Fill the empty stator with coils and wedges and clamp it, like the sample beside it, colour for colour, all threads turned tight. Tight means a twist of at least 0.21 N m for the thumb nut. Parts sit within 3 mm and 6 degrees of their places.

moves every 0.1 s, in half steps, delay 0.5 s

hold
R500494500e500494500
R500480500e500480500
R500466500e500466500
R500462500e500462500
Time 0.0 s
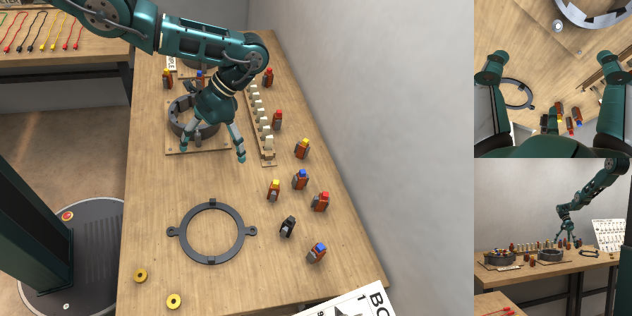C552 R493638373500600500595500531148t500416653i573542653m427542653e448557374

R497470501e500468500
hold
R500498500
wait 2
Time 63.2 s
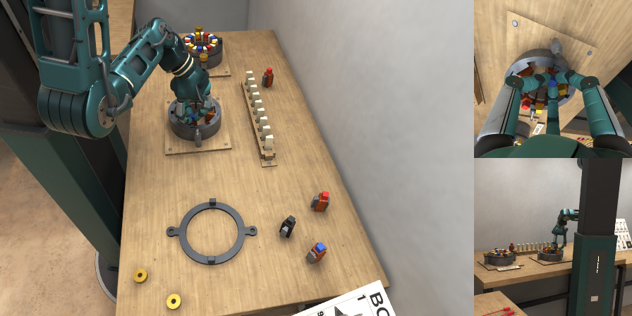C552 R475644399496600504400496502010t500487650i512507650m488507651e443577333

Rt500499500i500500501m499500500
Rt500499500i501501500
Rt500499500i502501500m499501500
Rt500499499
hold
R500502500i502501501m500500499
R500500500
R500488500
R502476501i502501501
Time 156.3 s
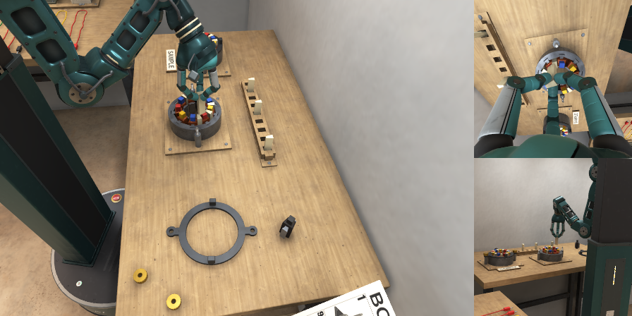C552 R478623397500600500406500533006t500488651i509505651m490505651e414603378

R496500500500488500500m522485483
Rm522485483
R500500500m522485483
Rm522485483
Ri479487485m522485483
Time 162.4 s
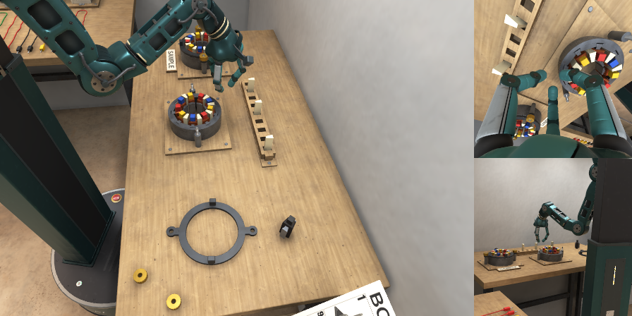C552 R501633428499600500402499480026t500479653i518511653m482511652e435597392

R511502509
hold
hold
hold
hold
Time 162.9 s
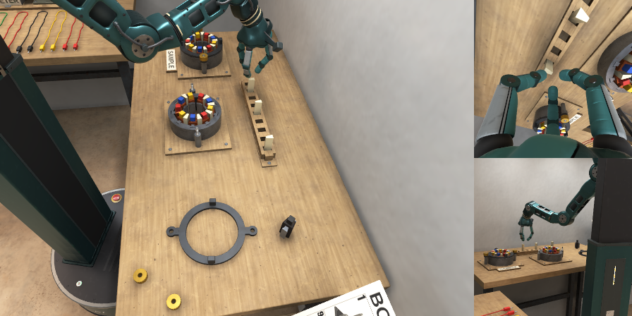C552 R517635444499600500401499484026t500479653i518511653m482511652e447588403

R500506500
R500512500
R500524500500498500500
R500532500501496498500
R501536498
R501536498t500503500i497499500m501499501
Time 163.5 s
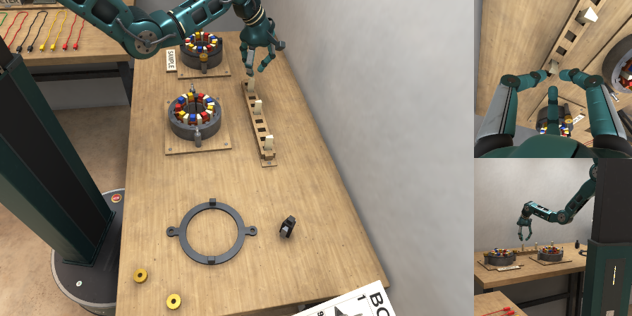C552 R519635445500600500401500484026t500479653i518511653m482511652e448587404

R500528500t500505500i496497500m506496501
R500516500t500505500m506497500
R500506500t500505500i495497500
R500502500t500505500i495497500m504498500
Rt500504499i495497498m505497498
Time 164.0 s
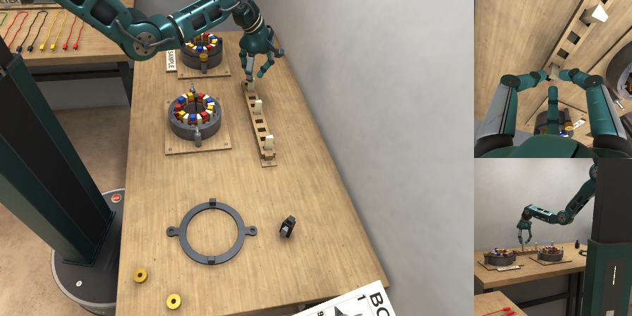C552 R519642445500600500402500482025t500479653i518511653m482511652e447588403

Rt500512494i486492491m516491491
R500498500t500513493i484491489m517490489
R500486500t500511494i486492492m515491491
R500470500t500511494i485491491m516491490
R500450500t500512493i484491490m518490489
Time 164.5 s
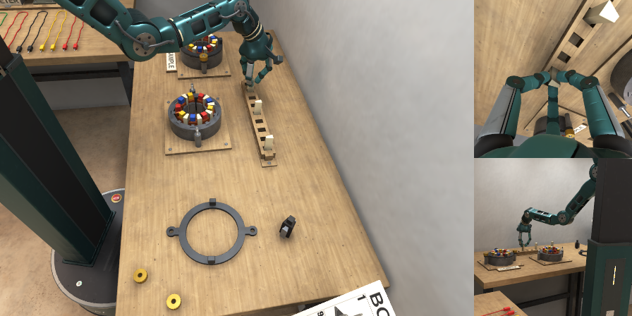C552 R519646445500600501402501482011t500486653i512507653m488507653e447588403

R498434499
R498428499499502502500
R496432500499508502500t500512493i483490489
R492446498499524502500m518489488
R487464495499540502500t500513493
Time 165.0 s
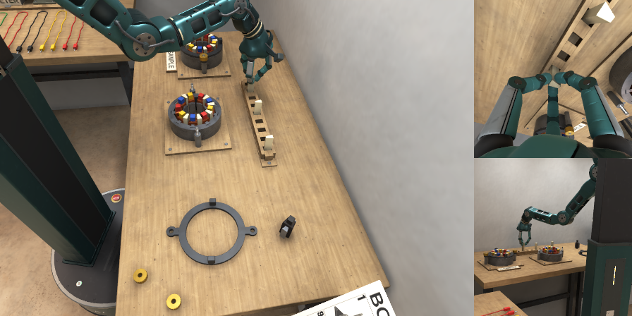C552 R519641445500600501402501482007t500489651i510506651m490506652e447588403

R484482492499558502500
R477492491500574500500i482490488m519489487
R474496489500584500500
R474498489500590500500
R476496490500594500500
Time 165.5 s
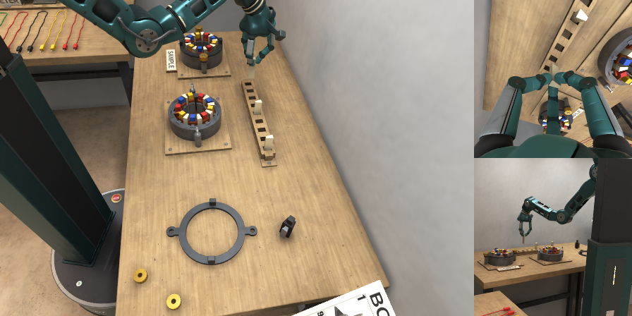C552 R518626444500600500401500490007t500489651i510506651m490506652e449586405

R481496493502594497500
R509496505512590488500
R536498517522584478500
R553500527533580473500
R553504532539578474500
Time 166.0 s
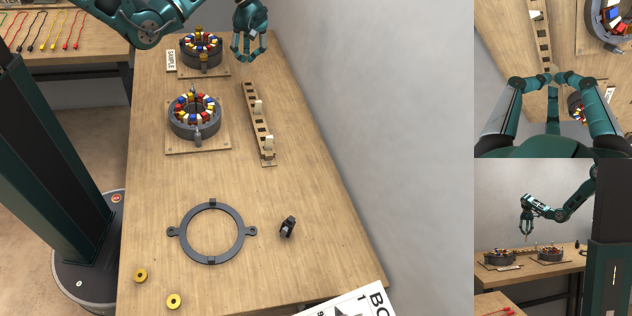C552 R511623442500600501421500561006t500489651i510506651m490506652e449583411

R546506532546576481500
R535504531550576486500
R524504526554578492500
R514504523554580500500
R505500519551580508500
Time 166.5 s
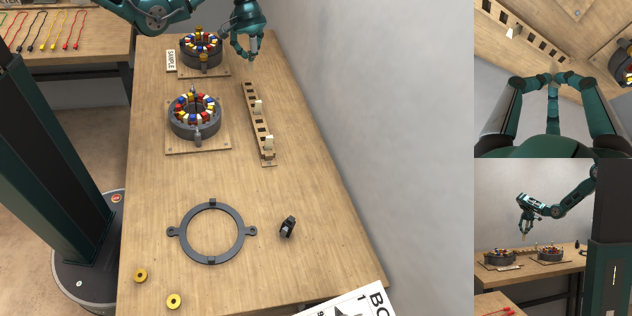C552 R518623446521597514486489598006t500489651i510506651m490506652e454577414

R497496517549580515500
R486496512547580523500
R474496508544580531500
R463496499540580538500
R451496492536578545500
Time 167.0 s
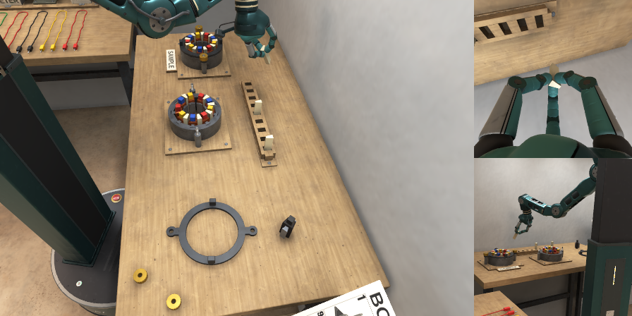C552 R525624454545584531548448570006t500489651i510506651m490506652e456579409

R440496483530576551500
R429494474524574554500
R419494461516574554500
R411498446508572554500
R403502428496574549500
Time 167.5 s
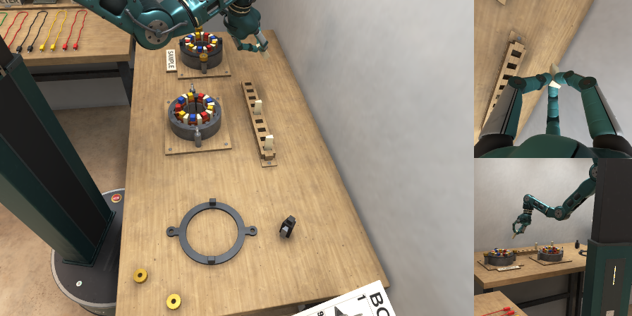C552 R519623456546584529588453496006t500489651i510506651m490506651e454583403

R401508417487578546500
R405510417482580538500m520489487
R416510426481578528500
R441508451485570517500
R466504475492560509500
